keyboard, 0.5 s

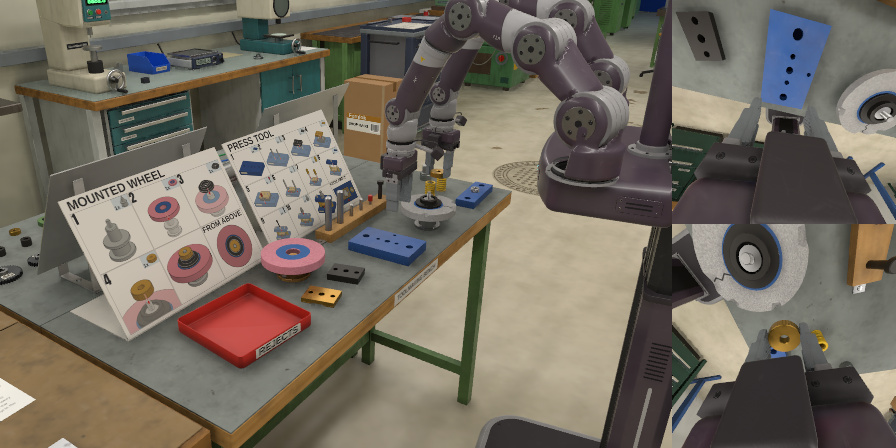R 288 584 1635, -1 100 -1, -80 0 60, 43. L 151 569 1377, 0 100 -1, 50 1 86, 62. Base. Camera 711, 0 42 91, 100 0 0

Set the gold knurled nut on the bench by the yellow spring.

R> d15 f69 w39 k1 e59 x10 L> d51 f5 w88 q4
